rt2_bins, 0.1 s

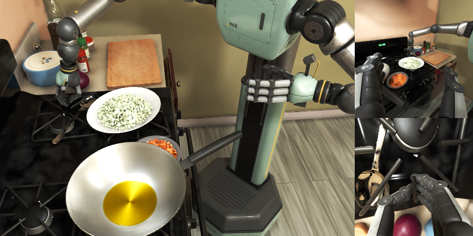R 655 -473 29, 18 -14 -97, 76 -61 23, 0, tips 0 -5 142, 23 3 144, 0 6 147, -23 3 144. L 403 226 334, 24 -97 -7, -97 -24 -10, 126, tips 0 76 145, 23 -74 147, 0 -74 147, -23 -74 147. Camera 1086 569 840, -54 -52 -66, -69 72 -1

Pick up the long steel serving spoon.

0 128 128 130 126 130 128 255 128 128 128 128 128 128 128 128 128 128 128 128 128 128 128 128 128 128 0 128 128 128 128 128 128 128 128 128 128 128 128
